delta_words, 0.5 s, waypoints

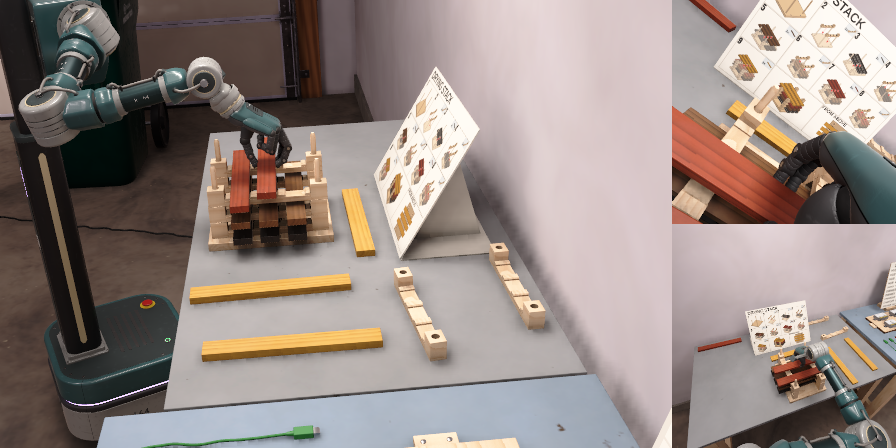R -179 650 1577, 0 100 1, 100 0 8, 32, tips 15 25 124, 24 72 125, 7 72 125, -10 43 56, -22 42 51. Base. Camera 796, -2 46 89, 100 5 0

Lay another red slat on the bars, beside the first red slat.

R left 1 down 21 near 1 ccw 1 tipright 1 close 15t503529490i498485496m499485494r500500500l500500500 B500500500
